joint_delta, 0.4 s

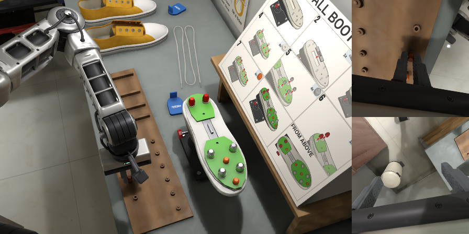R joints 127 34 -89 111 -53 99 -100, 321 -98 355, 0 0 -100, 0 100 0, 110. L joints 67 72 -88 128 -109 79 -10, 320 270 36, 0 0 -100, -92 -38 0, 12. Torso joints 358. Base. Camera 474 -176 873, -5 61 -79, 100 9 0

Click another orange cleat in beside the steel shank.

R500500500499500500500500 L574503571496611595525489 B500500500
